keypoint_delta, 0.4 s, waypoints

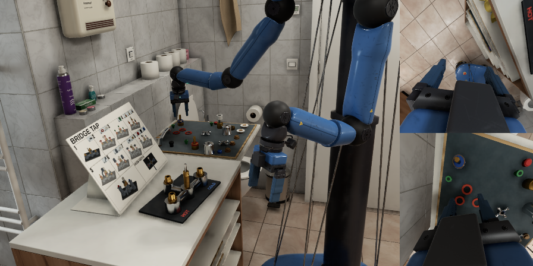R -139 582 1839, -2 98 17, 100 0 9, 52. L 147 537 924, -18 98 -9, -44 0 90, 94. Base. Camera 1564, -2 36 93, 100 7 0

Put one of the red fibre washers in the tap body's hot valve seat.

R500588516 L500500500 B500500500
